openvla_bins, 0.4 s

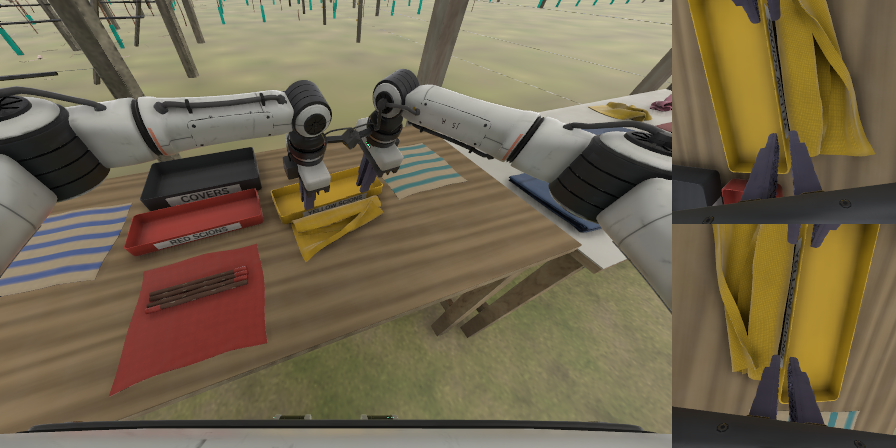R 74 -107 613, -11 44 89, -39 -84 37, 12. L -73 -59 570, -11 44 89, 39 84 -37, 15. Base. Head 0 49. Camera 467, 0 -66 -75

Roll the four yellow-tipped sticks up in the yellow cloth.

128 128 128 128 128 128 8 128 128 128 128 128 128 16 128 128 128 128 128
